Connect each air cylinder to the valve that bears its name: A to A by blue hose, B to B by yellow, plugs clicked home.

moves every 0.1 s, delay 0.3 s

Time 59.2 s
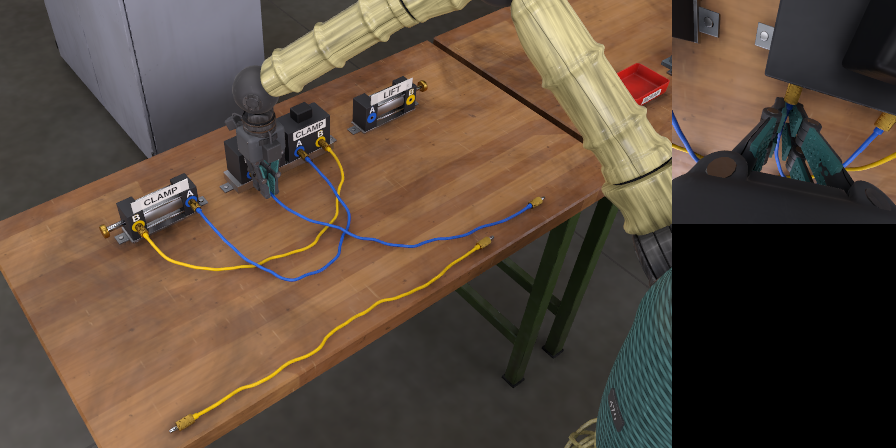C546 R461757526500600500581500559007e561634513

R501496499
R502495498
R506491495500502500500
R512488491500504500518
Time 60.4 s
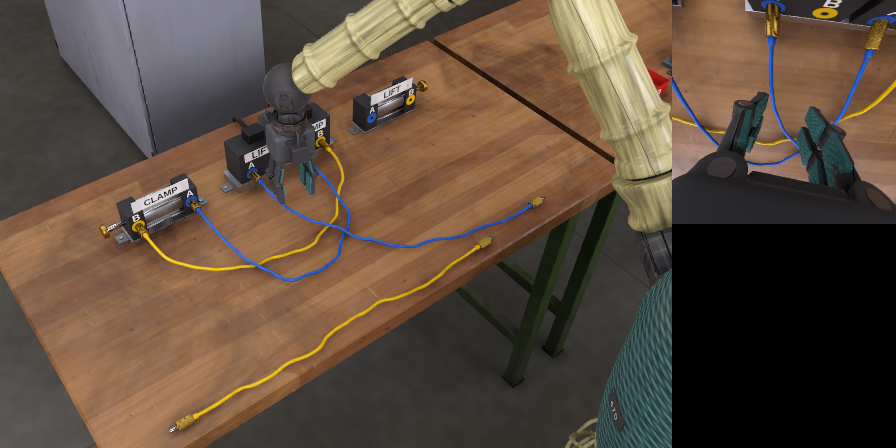C546 R478749515500600500592500540050e573618504

R556500467500523499500e527474465
R555501468500523499500
R554503469500523499500
R552505470499522499500
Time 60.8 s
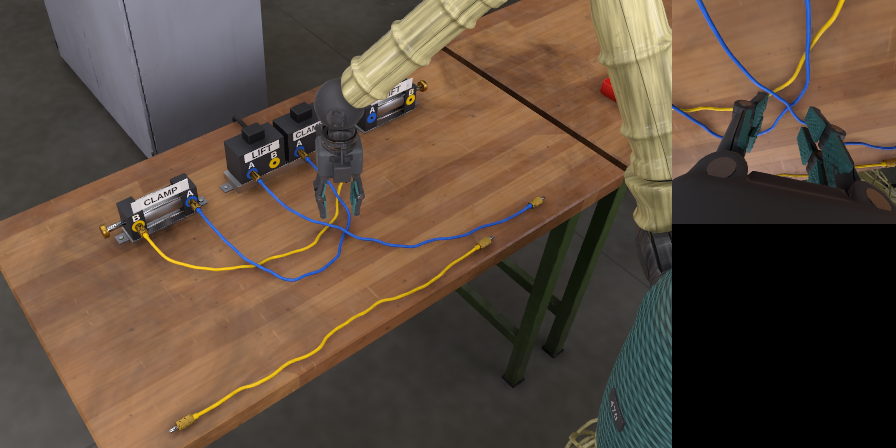C546 R501748501500600500600500508050e585604489

R546507473499520499500e516487471
R539508477500517499500e512491475
R531509482500514499500e506494480
R523508486500510499500
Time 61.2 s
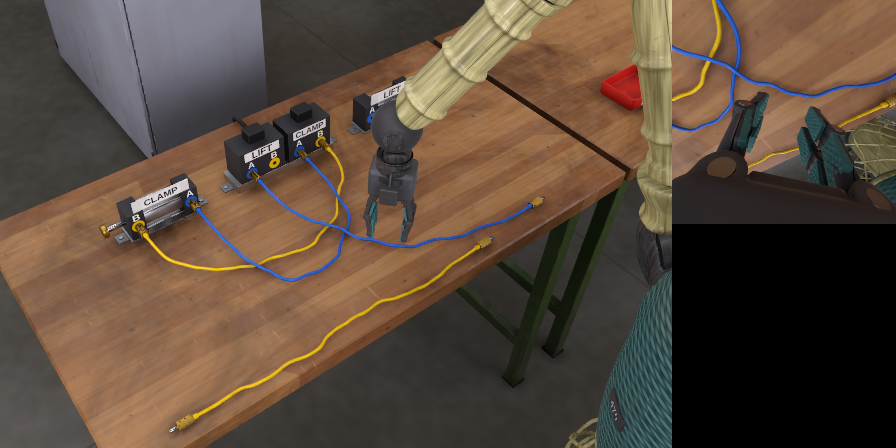C546 R521749489500600500598501478050e595595472

R514506492499507499500
R508505496
R503502498500501500500
hold
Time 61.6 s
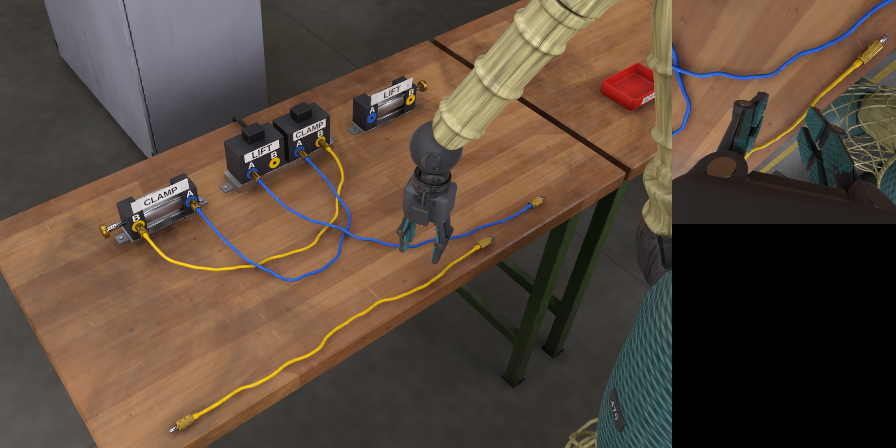C546 R538753479500600500589500454050e598592462

hold
hold
hold
hold
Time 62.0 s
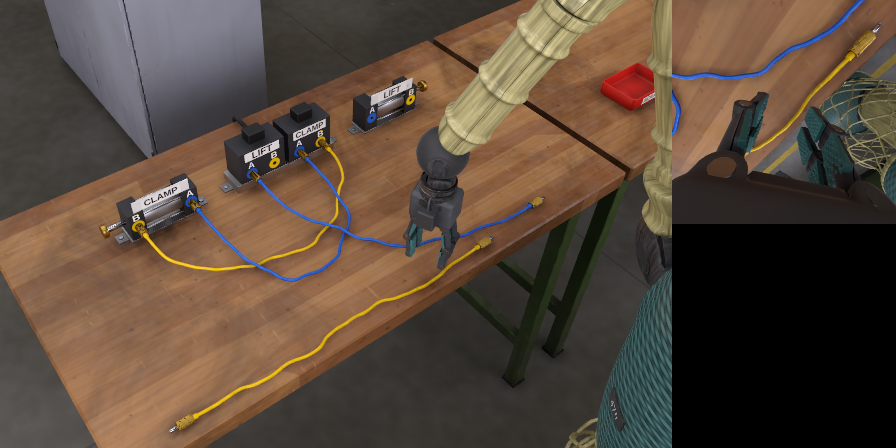C546 R540754478500600500587500451050e598592461

B500500496
B500500486
B500500471
R502500501500501500500 B500500457
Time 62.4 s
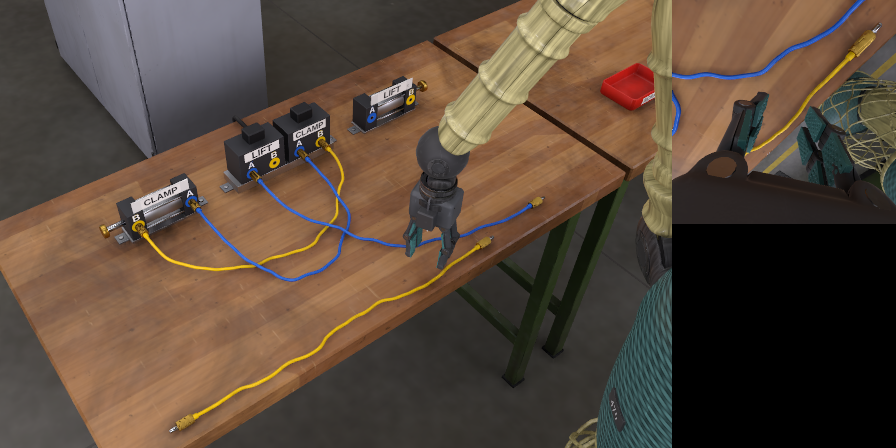C546 R540754478500600500587500451050e598592461

B500500445
B500500435
B500500429
B500500427
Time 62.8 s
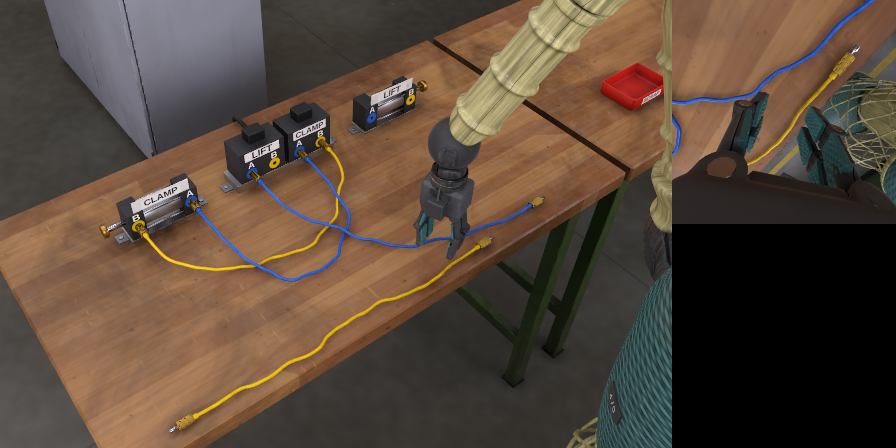C546 R548754487500600500583500444050e604592465

R501500500 B500500428
B500500432
B500500441
B500500452
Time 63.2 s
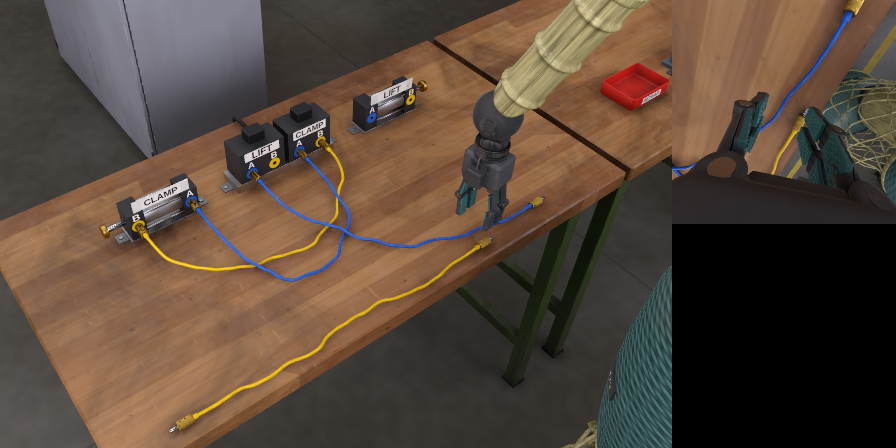C546 R567754503500600500572500430050e621592473

R498499499 B500500465
B500500480
hold
R498500499
